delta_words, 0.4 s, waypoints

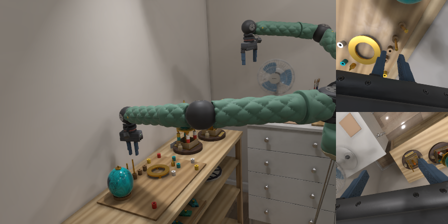R 484 315 1913, 0 100 0, -74 0 -67, 110. L -243 660 1455, 1 100 0, -95 1 33, 26. Base. Camera 1644, -3 30 95, 100 9 0

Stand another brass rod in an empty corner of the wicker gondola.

R right 1 tipaway 0 L left 13 down 9 near 3 tipaway 0 B500500500
